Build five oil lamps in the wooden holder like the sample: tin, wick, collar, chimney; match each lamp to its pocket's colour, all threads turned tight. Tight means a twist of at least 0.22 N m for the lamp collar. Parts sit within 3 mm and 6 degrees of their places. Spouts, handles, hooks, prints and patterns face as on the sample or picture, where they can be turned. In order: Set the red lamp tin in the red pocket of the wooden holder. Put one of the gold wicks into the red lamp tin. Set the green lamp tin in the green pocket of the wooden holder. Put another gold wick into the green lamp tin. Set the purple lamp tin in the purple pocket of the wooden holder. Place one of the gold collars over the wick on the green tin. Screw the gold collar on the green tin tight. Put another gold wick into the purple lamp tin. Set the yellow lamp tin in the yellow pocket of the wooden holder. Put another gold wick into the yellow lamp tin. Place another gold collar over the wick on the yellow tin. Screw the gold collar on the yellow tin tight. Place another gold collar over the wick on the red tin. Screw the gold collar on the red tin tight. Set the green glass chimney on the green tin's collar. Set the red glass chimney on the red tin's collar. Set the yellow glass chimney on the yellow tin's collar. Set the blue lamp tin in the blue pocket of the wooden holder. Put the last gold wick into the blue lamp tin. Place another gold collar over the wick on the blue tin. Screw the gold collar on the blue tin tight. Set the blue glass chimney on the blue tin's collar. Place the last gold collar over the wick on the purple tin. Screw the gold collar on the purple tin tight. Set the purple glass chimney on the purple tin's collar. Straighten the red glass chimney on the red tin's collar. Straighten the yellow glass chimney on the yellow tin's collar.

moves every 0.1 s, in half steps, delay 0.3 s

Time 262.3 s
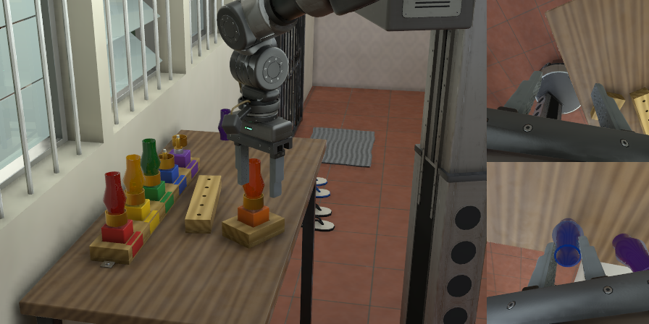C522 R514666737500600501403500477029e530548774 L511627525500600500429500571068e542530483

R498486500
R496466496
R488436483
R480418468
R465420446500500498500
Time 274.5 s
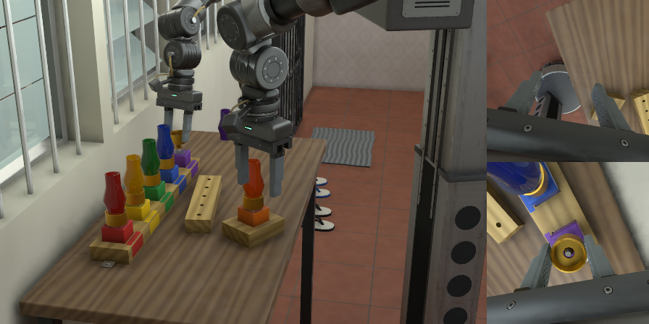C522 R459658671491598482412501548043e492558730 L511627525500600500429500571068e542530483

hold
hold
hold
R500502500500500500512
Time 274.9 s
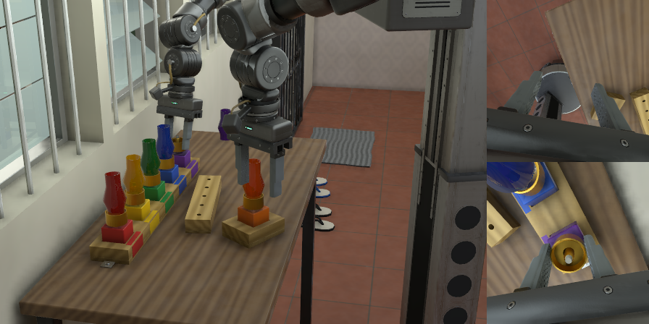C522 R459662671490598482412500548043e492561728 L511627525500600500429500571068e542530483

hold
R502502502509500495500
R502502504519500488500
R502498504524500485500
R503498506525500487500
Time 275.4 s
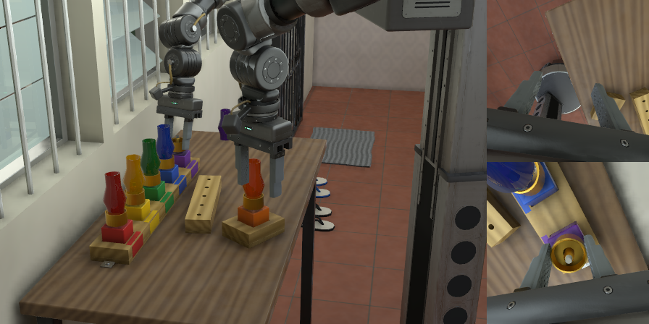C522 R459662671490598482412500548048e492561728 L511627525500600500429500571068e542530483

R503498506517500492500
hold
hold
R500500502500500500482
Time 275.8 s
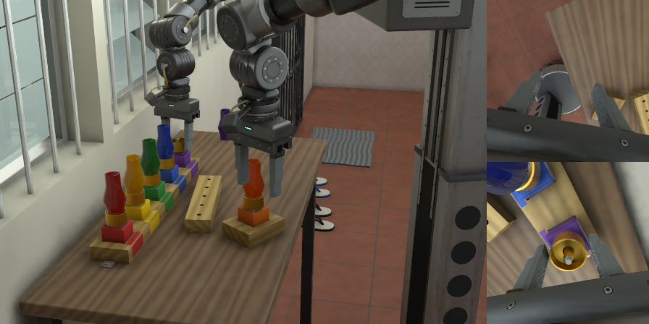C522 R460663671498600494412501548055e488560718 L511627525500600500429500571068e542530483

hold
hold
hold
hold
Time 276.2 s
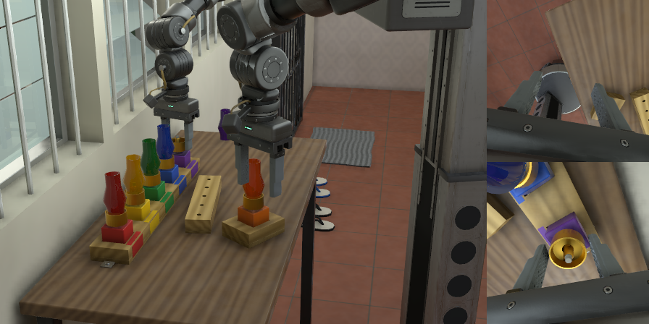C522 R460662672501600499412501548055e487560716 L511627525500600500429500571068e542530483

hold
hold
hold
R500500500500500500492
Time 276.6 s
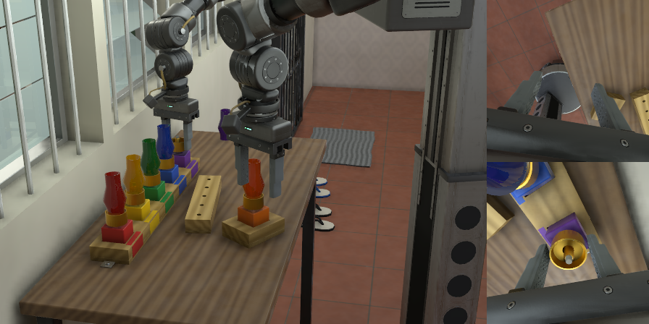C522 R460662672501600500412501548044e487560715 L511627525500600500429500571068e542530483

R500502500
R500504500
hold
hold
